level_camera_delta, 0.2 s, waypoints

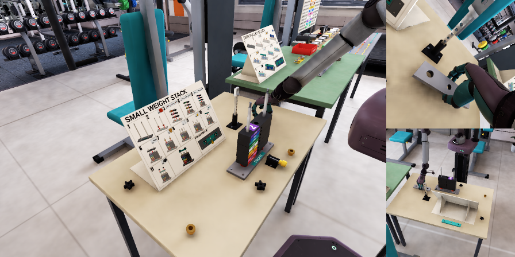R 317 593 966, 6 99 11, -76 -3 65, 40, tips 15 19 124, 25 73 125, 7 74 125, -10 41 58, -21 41 53. Base. Camera 640, -3 56 83, 100 5 0

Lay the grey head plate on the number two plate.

R500494500500500501486t504541485i497478494m498480493r500502498l500501499 B500500500
